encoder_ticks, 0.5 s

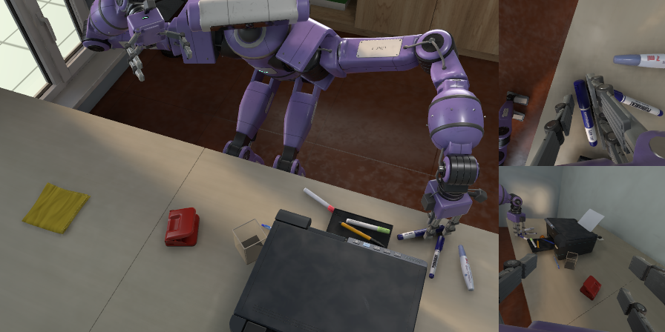R joints 50 89 50 141 -73 60 24, 448 -117 380, 61 74 -27, 78 -62 4, 128. L joints 96 124 -81 83 -65 73 106, 456 661 32, 0 0 -100, 83 56 0, 28. Torso joints 203. Camera 1275 546 1211, -55 -30 -78, -40 91 -7
2620,3061,2621,3651,1219,2731,2326,128,3143,3454,1131,2998,1311,2880,3258,28,203

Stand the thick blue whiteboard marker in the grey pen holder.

2620,3062,2621,3651,1219,2730,2326,128,3170,3449,1098,3000,1303,2868,3261,28,203
